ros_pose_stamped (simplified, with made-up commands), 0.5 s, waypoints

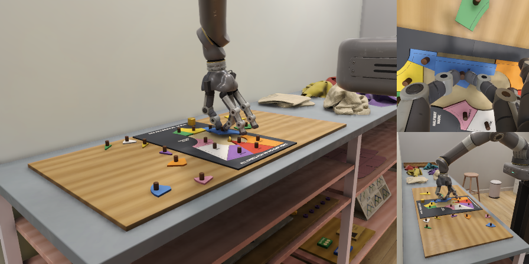R 653 -30 50, -2 -10 -99, -97 -25 4, 6, tips 0 -17 175, 30 100 174, 0 13 178, -30 94 176. Base. Camera -153 670 315, 77 -58 -26, -60 -80 -3
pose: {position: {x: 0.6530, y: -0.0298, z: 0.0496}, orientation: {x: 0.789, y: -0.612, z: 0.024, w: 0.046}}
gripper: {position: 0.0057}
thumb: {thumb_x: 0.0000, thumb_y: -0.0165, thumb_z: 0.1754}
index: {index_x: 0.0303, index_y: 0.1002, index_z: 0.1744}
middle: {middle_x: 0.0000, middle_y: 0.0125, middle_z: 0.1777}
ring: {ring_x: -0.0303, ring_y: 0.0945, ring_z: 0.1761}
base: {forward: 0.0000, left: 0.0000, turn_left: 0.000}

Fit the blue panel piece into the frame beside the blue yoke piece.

pose: {position: {x: 0.6531, y: -0.0326, z: 0.0463}, orientation: {x: 0.792, y: -0.609, z: 0.023, w: 0.042}}
gripper: {position: 0.0000}
thumb: {thumb_x: 0.0000, thumb_y: -0.0081, thumb_z: 0.1720}
index: {index_x: 0.0303, index_y: 0.0999, index_z: 0.1746}
middle: {middle_x: 0.0000, middle_y: -0.0017, middle_z: 0.1715}
ring: {ring_x: -0.0303, ring_y: 0.0946, ring_z: 0.1761}
